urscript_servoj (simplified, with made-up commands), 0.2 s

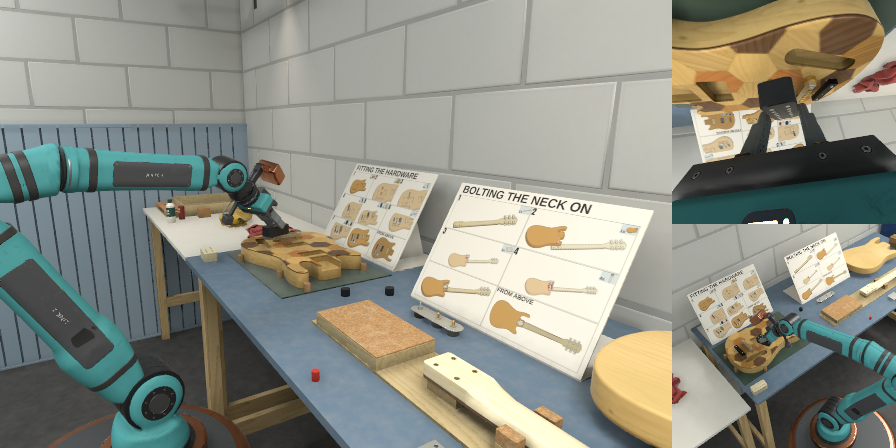R joints -5 -35 131 9 38 -11, 465 52 127, 71 15 -69, -20 98 0, 39. Camera -194 -1032 405, 62 76 -22, 77 -63 0
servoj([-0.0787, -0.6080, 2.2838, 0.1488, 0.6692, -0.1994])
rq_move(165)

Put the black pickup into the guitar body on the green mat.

servoj([-0.1958, -0.5212, 2.2585, -0.2794, 0.6216, 0.3855])
rq_move(188)
